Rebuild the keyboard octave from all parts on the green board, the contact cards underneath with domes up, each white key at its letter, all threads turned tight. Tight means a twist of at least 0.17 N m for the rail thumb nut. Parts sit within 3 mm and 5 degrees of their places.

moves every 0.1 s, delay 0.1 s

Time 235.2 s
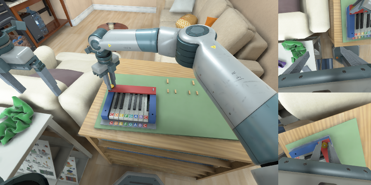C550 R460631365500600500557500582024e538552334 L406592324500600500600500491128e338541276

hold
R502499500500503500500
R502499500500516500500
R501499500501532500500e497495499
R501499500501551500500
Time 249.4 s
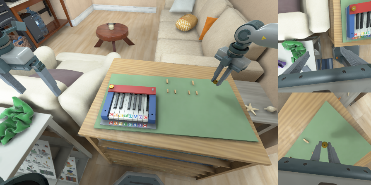C550 R597623367500600500552500414023e641539294 L405592324500600500600500491128e337541276

R418498492500443501500
R418499492500443501500
R418499492500443501500
R418499491500443501500
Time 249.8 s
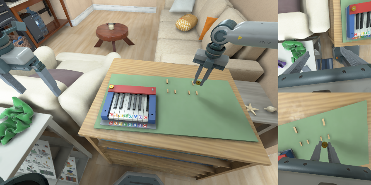C550 R572623365500600500591500459023e631537304 L405592324500600500600500491128e337541276

R419499492500443501500e453501537
R418499492500443501500e450500536
R419499492500443501500e445501536
R419499492500443501500e443502534
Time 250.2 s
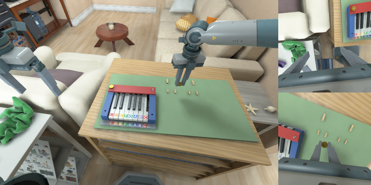C550 R547623363500600500598500518023e618537315 L405592324500600500600500491128e337541276

R423499492500446501500
R429499492500450501500
R443499494501460501500
R459499495501471501500
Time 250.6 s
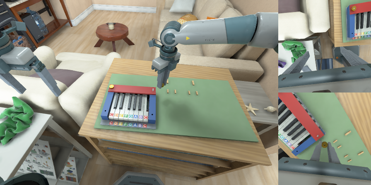C550 R524623361500600499573500568023e601538325 L406593324500600500600500491128e338541276

R477501497501483501500
R489502498
R497503498
R499503499500499500500
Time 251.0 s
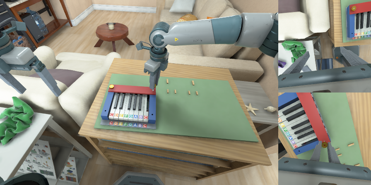C550 R516623360500600500559500581023e594539328 L406593324500600500600500491128e338541276

R500503499
R500503499
R501502499
R501502499
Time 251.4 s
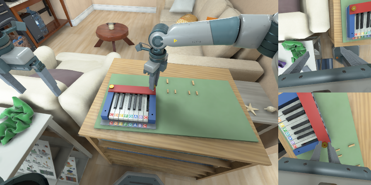C550 R516625360500600500558500581023e593540328 L406593324500600500600500491128e338541276

R501502499
R501502499
hold
R501501499
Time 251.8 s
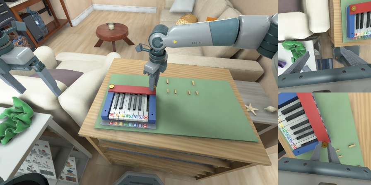C550 R516626360500600500558500581023e593541328 L406592324500600500600500491128e338541276

hold
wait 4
R501499498
R502499498
hold
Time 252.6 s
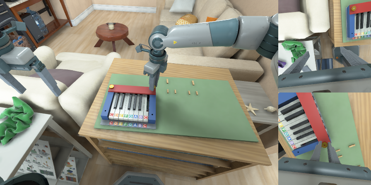C550 R516626360500600500558500581023e593541329 L406593324500600500600500491128e338541276

hold
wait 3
R501500500500499500500
hold
R501501499
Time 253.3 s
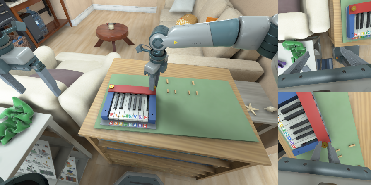C550 R516626360500600500558500581023e593541328 L406593324500600500600500491128e338541276

R501501499
hold
hold
hold
R500499499501501500500
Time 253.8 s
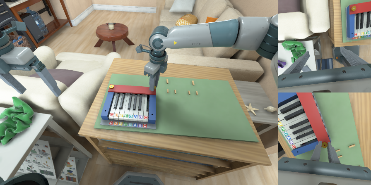C550 R516627360500600500558500582023e593541328 L406593324500600500600500491128e338541276

R500500499
R500502499
R501504499
R501507499
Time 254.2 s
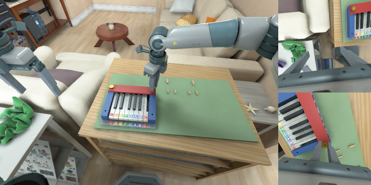C550 R516627360500600500558500581023e593541329 L406593324500600500600500491128e338541276

R501509499
R501508499
R501506499
hold
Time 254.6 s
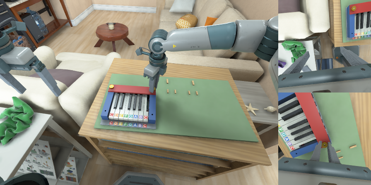C550 R516630360500600500558500581023e593543329 L406593324500600500600500491128e338541276

R501501499
hold
hold
R501501499500516500500
R501501499500534500500e496496501
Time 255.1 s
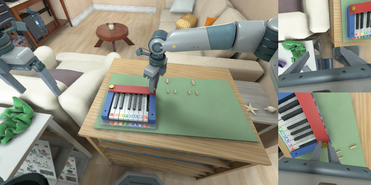C550 R516630360500600500559500581023e593543329 L406593324500600500600500491128e338541276

R501501499500554500500
R501501499500567500500
R500501499500576500500
R500501499500580500500
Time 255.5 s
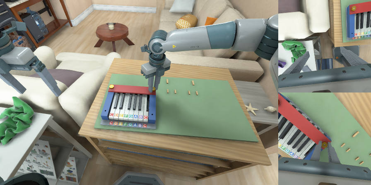C550 R516630360500600500591500541023e592542329 L406593324500600500600500491128e338541276

R500501499501581500500e496497501
R500501499501581500500
R500501499501582500500e497492500
R500501499501582501500
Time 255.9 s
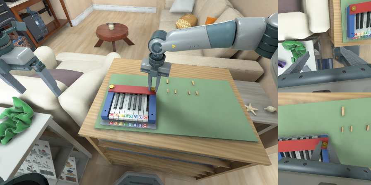C550 R516630360500600500591500459023e592541329 L406593324500600500600500491128e338541276

R500501499500582501500
R500501499500582501500
R500501499501582501500e497494500
R500501499501582501500
